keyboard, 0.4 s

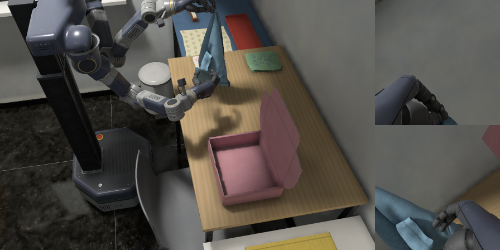R 61 921 1025, 4 8 100, 100 0 -4, 43, tips 15 18 124, 23 76 125, 6 76 125, -10 40 66, -21 39 60. L 82 685 1116, 90 43 -2, -43 90 -7, 0, tips 13 -47 123, 22 -41 122, 6 -53 127, -10 -43 56, -22 -42 51. Base. Camera 1996, -1 78 63, 100 1 0

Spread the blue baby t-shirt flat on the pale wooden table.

R> d1 w3 z6 thumb 0 -5 0 index 0 4 0 middle 0 4 0
